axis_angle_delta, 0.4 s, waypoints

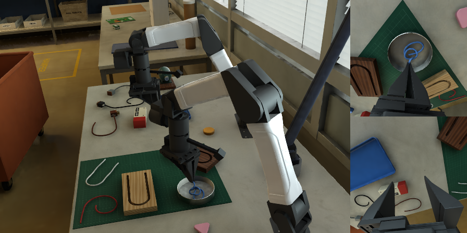R 398 -294 121, -3 4 -100, 3 100 4, 75. L 292 80 46, 2 0 -100, 69 72 1, 2. Camera 305 888 678, 2 -89 -46, -100 0 -6

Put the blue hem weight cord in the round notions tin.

left position: 0.3 -0.3 -1.5; gripper: 0.0
